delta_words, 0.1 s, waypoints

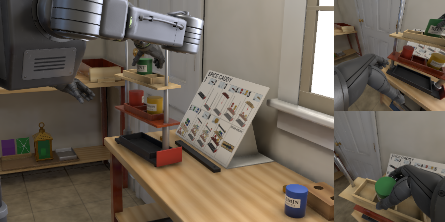R -73 195 1470, -35 76 55, 85 0 53, 72, tips 13 -4 105, 17 81 105, 3 82 105, -10 82 102, -23 82 89. L -275 316 1434, 69 71 -14, -20 -1 -98, 81, tips 13 11 103, 18 -89 104, 3 -90 105, -10 -91 102, -23 -86 87. Base. Camera 526, 0 24 97, 100 -1 0

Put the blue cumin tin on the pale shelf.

R right 18 up 53 near 28 open 1t500501500i501500500m500500500r499500500l500499500 L right 0i500500500m500500500r500501500l499498499 B500499500
